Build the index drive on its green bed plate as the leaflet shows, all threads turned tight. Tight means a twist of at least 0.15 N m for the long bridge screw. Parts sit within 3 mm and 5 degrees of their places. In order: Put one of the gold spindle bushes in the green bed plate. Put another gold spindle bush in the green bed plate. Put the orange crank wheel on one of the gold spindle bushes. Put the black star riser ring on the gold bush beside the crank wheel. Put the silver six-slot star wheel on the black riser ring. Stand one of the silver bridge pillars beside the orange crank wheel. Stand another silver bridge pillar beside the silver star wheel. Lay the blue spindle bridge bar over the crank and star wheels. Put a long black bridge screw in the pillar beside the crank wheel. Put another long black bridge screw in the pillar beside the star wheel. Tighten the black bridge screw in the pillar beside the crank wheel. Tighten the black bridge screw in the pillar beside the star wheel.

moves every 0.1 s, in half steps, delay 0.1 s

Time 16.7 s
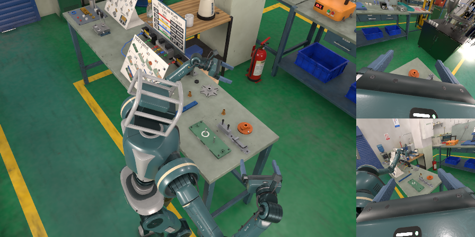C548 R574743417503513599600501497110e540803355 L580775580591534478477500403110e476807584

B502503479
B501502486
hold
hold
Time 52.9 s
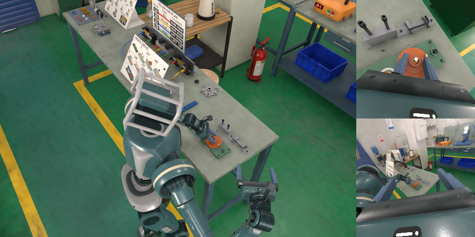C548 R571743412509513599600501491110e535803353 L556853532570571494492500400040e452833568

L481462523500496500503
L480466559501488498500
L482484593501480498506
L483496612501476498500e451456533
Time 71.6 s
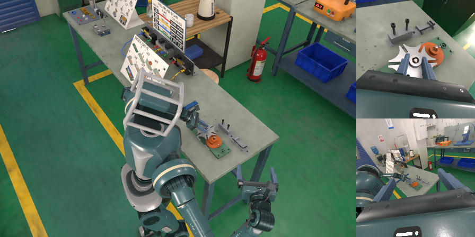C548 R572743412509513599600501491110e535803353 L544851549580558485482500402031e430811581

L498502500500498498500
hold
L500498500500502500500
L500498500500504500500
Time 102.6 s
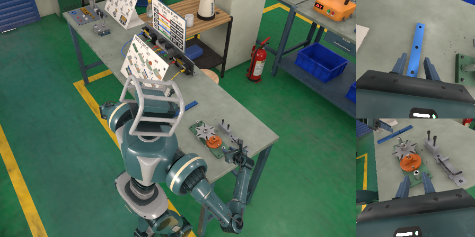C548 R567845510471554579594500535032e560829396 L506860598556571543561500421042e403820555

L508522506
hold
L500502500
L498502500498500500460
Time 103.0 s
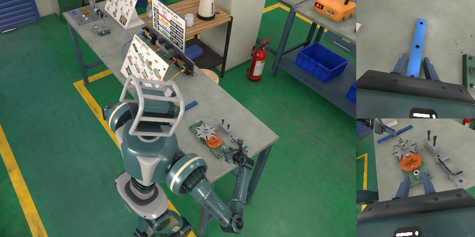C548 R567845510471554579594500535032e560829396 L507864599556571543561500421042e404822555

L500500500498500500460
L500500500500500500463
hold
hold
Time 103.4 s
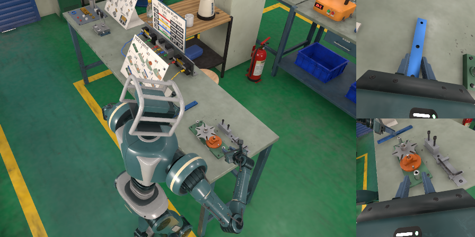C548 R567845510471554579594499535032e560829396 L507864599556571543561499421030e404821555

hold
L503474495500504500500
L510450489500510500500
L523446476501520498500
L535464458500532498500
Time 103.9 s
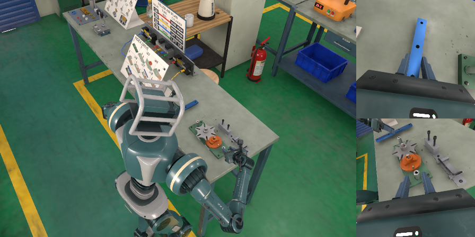C548 R567845510471554579594500535032e560829396 L509857598558571540557499418029e404818558

L539476451500538500500
L541480450500540500500
L541482450500540500500
L539482451500540498500
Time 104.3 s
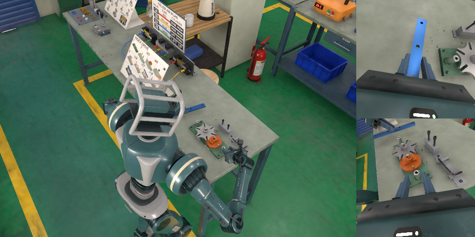C548 R567845510471554579594500535032e560829396 L517853587567571522532499405029e407815562

L539482449500540498500
L536484448500538500500
L536484448500538500500
L537484450500540500500
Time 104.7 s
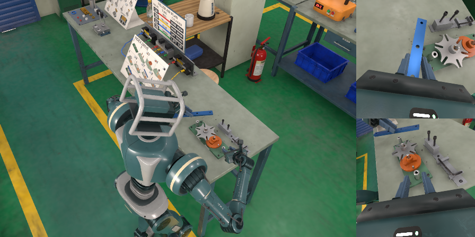C548 R567845510471554579594499535032e560829396 L525849576570571502504499400029e413815565

L537482450500540498500
L536482448500540498500
L535484450500538500500
L535484450500538500500
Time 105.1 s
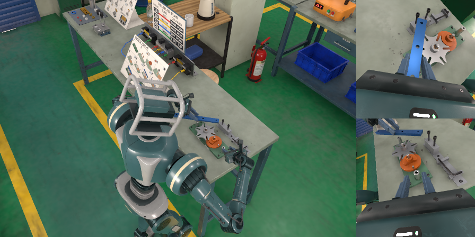C548 R567845510471554579594499535032e560829396 L533846565568570481474499403029e423816567

L535484450500540500500
L533482450500540500500
L533482450500538500500
L533482450500538498500
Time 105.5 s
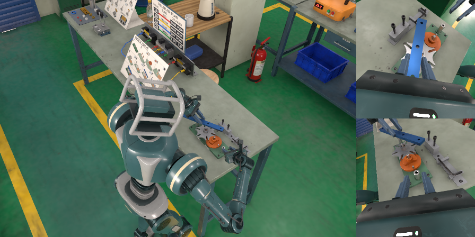C548 R567845510471554579594500535032e560829396 L540842555560571462447499415029e435816568

L532484449500538498500
L531486451500538500500
L528498456500536500500
L526510463500530500500
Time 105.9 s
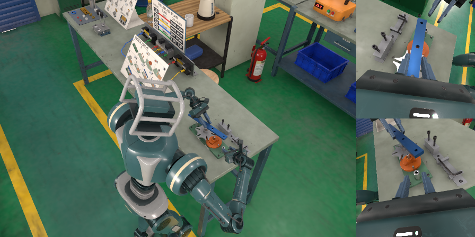C548 R567845510471554579594499535032e560829396 L547839544547570446425499434029e449815567

L515526476500518500500
L506530490500508500500
L500524498
L500510500
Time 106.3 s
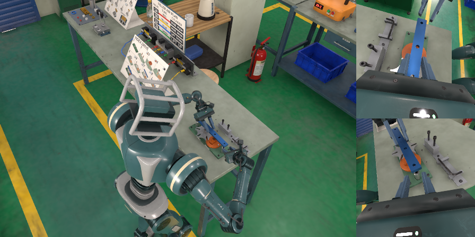C548 R567845510471554579594499535032e560829396 L549845540539570441417499444029e454817565

hold
hold
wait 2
L500500502
L500502502
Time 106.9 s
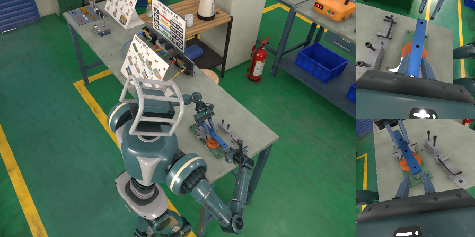C548 R567845510471554579594500535032e560829396 L550846540540570441418499443029e454817565

L500506502501500498500
L500512500
L498514500500500500500
L500512500
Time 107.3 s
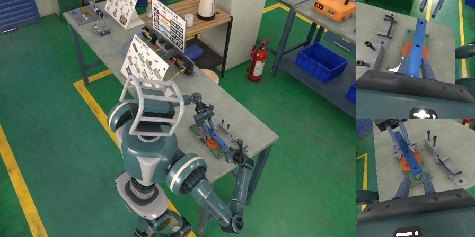C548 R567845510471554579594499535032e560829396 L550848540540570441418500443029e453817564

L500512500
L500510500
hold
hold
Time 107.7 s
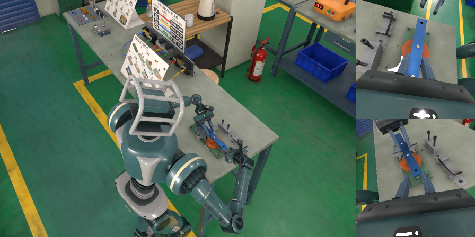C548 R567845510471554579594499535032e560829396 L550850540540570441418500443029e453818564

hold
R501494504499494496500 L500502500500500500510
R501488506498486490500 L499498502500500500509
R502482508497480486500 L490478511500498500500
R504478507496476484500 L480456519500492498503
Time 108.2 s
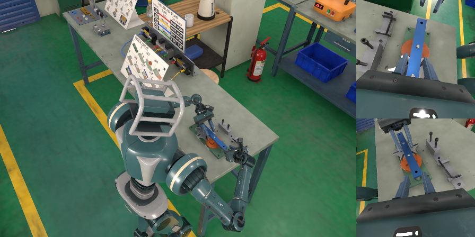C548 R568843511467557576590495543032e563827399 L549848541540570441418500443038e452818564

R504476509496472483500 L460450531500482498500
R504476509496472483500 L445458536497470497500
R502476510494472483500 L443468537497468497500
R504478507494474483500 L448476532497470497500
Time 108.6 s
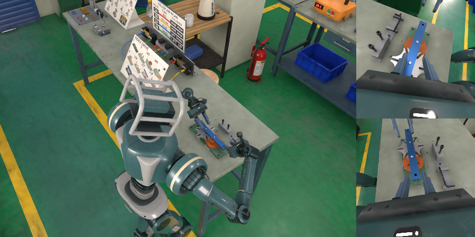C548 R569838513461564566578485561032e569823407 L539839548552569449430501429041e437815568

R504480507497478486500 L464484521497478497500
R503486505497482488500 L478492512500488498500
R501490504498488492500 L491498506
R502494501499494496500
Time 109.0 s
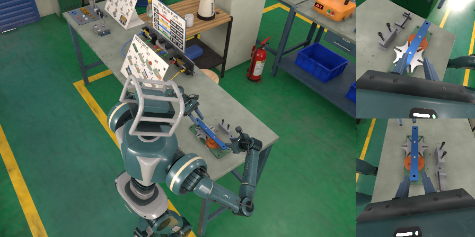C548 R569834514458569559568480571032e573820412 L534837551559568455438501421041e428814569

hold
hold
hold
B501502498
B503508493
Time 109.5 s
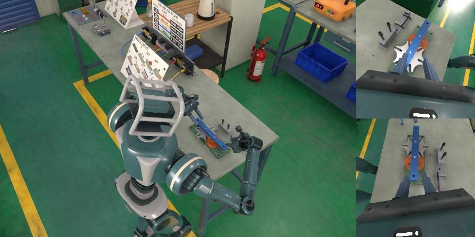C548 R569834514458569559567480572032e573819413 L534837551558568455438501422041e428814569

L500500500 B505516486
B508524480
R499500502 B510529476
B511531474
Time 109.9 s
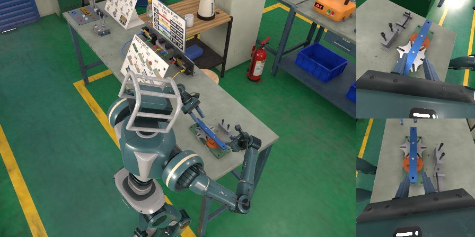C548 R569834517461569561571480568032e567819416 L535837556556568452434501425041e431814580

B510529475
B508525478
B506519484
B504511490
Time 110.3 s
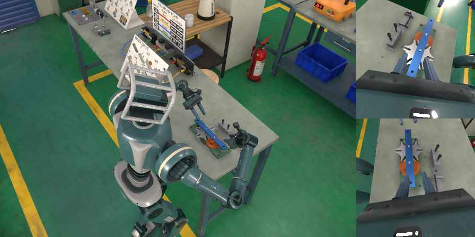C548 R568834521465569563575480563032e560819420 L537837562552568448429501430041e435814593

hold
hold
hold
hold
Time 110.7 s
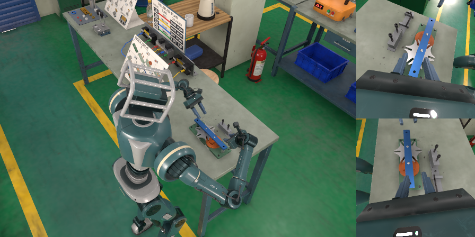C548 R568834521465569564575480563032e559819420 L538837562552568448429501430041e435814594

hold
hold
R502502510495494495500
R504506524489488488503
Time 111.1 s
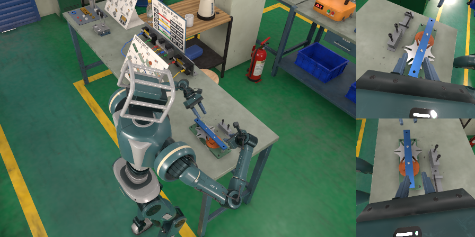C548 R568834522465570562574480564032e560819421 L538837562552568448429501430041e435814594

R505508536483484484500
R506510540481482480504
R509510543481480480500
R509510543480478478500
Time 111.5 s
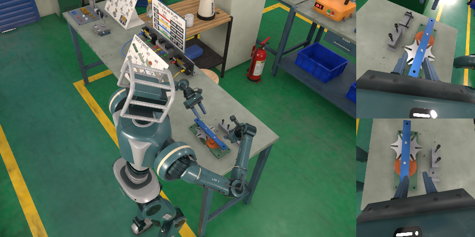C548 R570836530468582548562480576037e565814436 L538837562552568448429501430041e435814594

R509508545480478478500
R509508545480480478504
R509508543480480478500
R509508543480478478500
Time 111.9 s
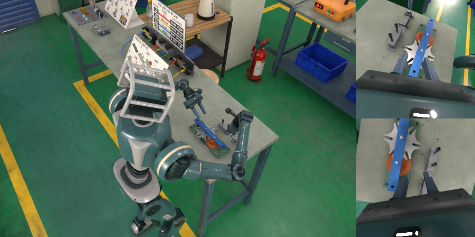C548 R572838539476592530546484587041e567807452 L538837563552568448429501430041e435814594

R511508545480478478500
R511508545480480478500
R511506545480480478500
R511504543480478478500
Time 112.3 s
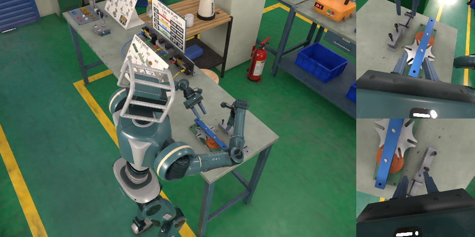C548 R574840549488598512529492595041e564798469 L538837563552568448429501430041e435814594

R509504537483482480500
R508504531485486483500
R505502521491490490500
R503500512496494493500
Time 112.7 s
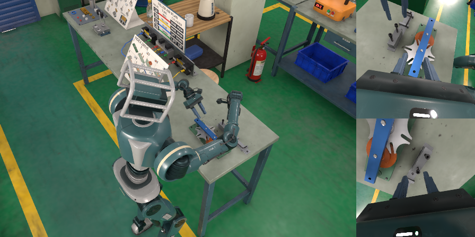C548 R576841556499600500517500599041e558790482 L538837563552568448429501430041e435814594

hold
R500500502
hold
hold
R500518500499500502489
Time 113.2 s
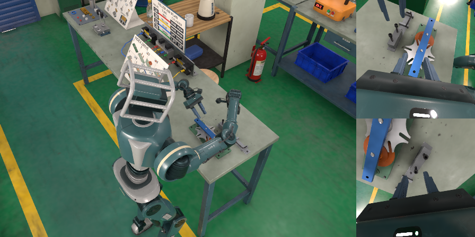C548 R576841556500600500516500599041e557790483 L538837563552568448429501430041e435814594

R500534502499498502485
R500540502
R500534502
R500524500
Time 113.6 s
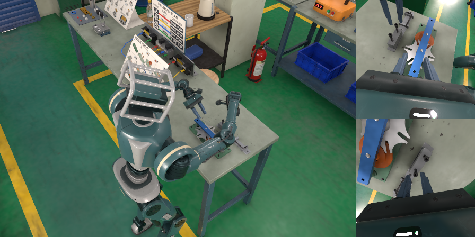C548 R576847556499600499515501599026e555792484 L538837563552568448429501430041e435814594

R500514500
R500506500
hold
hold
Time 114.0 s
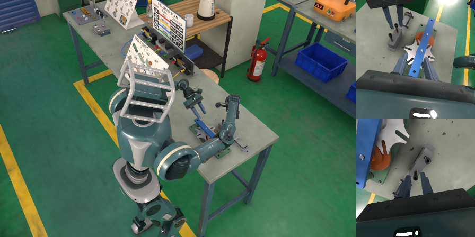C548 R576850556499600499515501599026e555793484 L538837563552568448429501430041e435814594

R500500500500500500475
hold
hold
hold
hold
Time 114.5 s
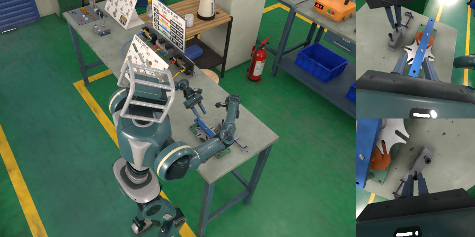C548 R576850556499600499515501599012e555793484 L538837563552568448429501430041e435814594

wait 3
R500476500
R500450500
R499428494500498500500
R494424483500494502500
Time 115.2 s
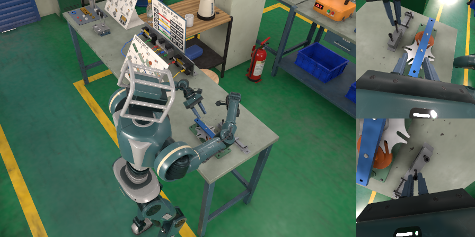C548 R576843556500600500515500599012e557790483 L538837563552568448429501430041e435814594

R488442453500482500500e537506451
R479472425498472500500
R476488411498466500500e547522410
R476490411499466502500e549494407
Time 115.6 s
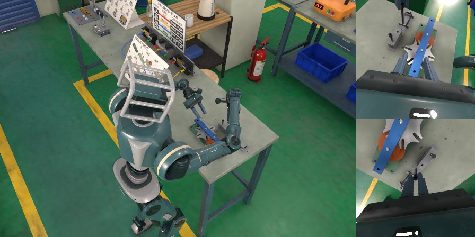C548 R573833545500600500500500600012e566792469 L538837563552568448429501430041e435814594

R474492412499466502500e545480406
R474492412499466502500e538470412
R475494418498468500500e527478419
R478496429498472500500
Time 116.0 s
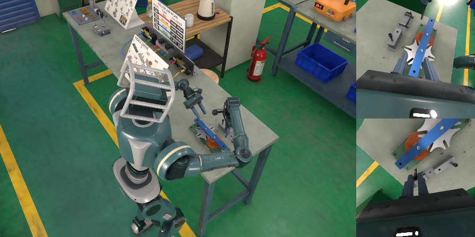C548 R568831526500600500476500597012e574787450 L538837563552568448429501430041e435814594

R484508452499482502500
R492518475499490502500
R496516491
R500506498
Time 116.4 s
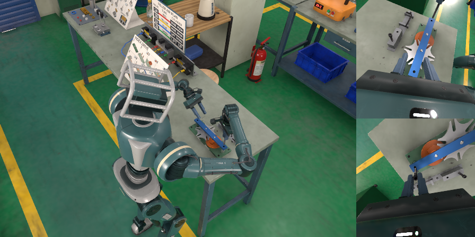C548 R565833518499600499464501593012e575789444 L538837562552568448429501430041e435814594

hold
hold
R502504501502500500500
R504506501501500498500
R504510499
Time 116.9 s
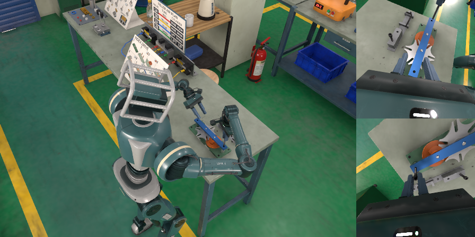C548 R565833518499600499464500593012e575789443 L538837563552568448429501430041e435814594

R500512500
R500514500
R500512500
hold
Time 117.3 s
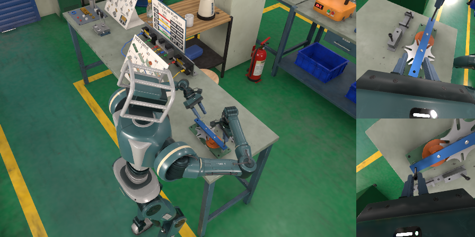C548 R565836518500600499464501593012e575790443 L538837563552568448429501430041e435814594

hold
hold
R500520500
R500540500
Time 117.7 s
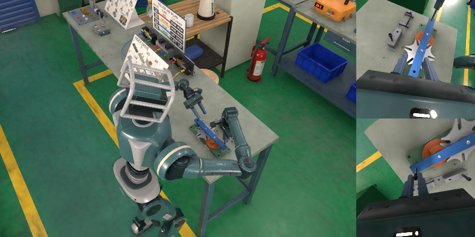C548 R565838518500600499464501593012e574791443 L538837563552568448429501430041e435814594

R500550500
R500546500
R500536500
R500524500
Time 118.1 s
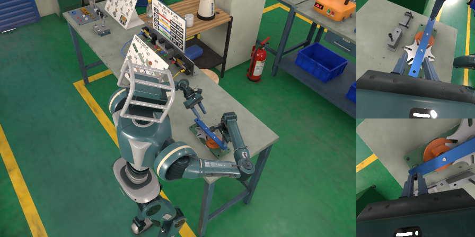C548 R565847517500600499464501593012e573795443 L538837563552568448429501430041e435814594

R500512500
hold
hold
L511502501504494507500
L523504502508488515500
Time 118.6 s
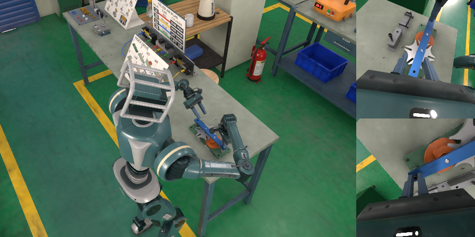C548 R565849517500600499464501593012e573795442 L538837563552568448429501430041e436814594

L535504501509484520500
L540506502512482524500
L542506504513480526500
L543506506513478528500
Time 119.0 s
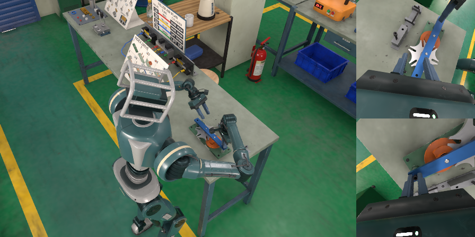C548 R565849517500600499464501593012e573795442 L545838563546579460438496422041e449811593

L541506506515478527500
L540504504515480527500
L540504502513480528500
L542504504513478528500
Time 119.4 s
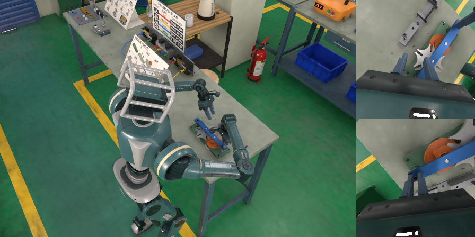C548 R565849517500600499464501593012e573795442 L554839564533591475452494413041e466806590

L542504504515478527500
L540504502515480525500
L538504503515480525500
L538504503515480525500
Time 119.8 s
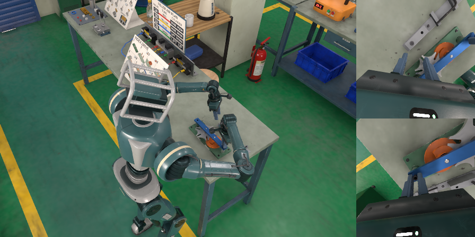C548 R565849517500600499464501593012e573795442 L563841565517598489467495406041e483799582

L533502502512482524500
L527500501509484520500
L517500502507490513500
L510500500505494505500
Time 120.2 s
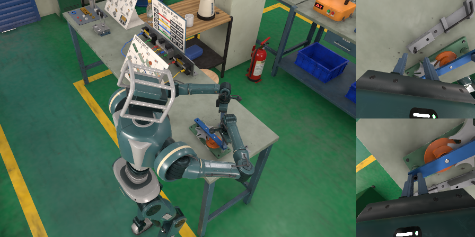C548 R565849517500600499464501593012e573795442 L569841565501600498480498402041e495793572

L504500501502498501500
hold
hold
hold
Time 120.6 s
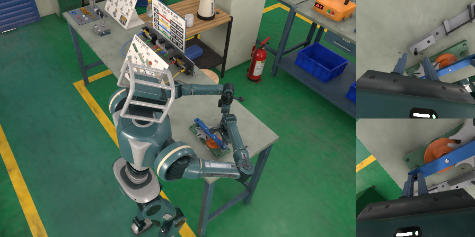C548 R565849517500600499464501593012e573795442 L570841565500600500482500402041e496792571

L500502500
hold
L502502500
L502502500
hold
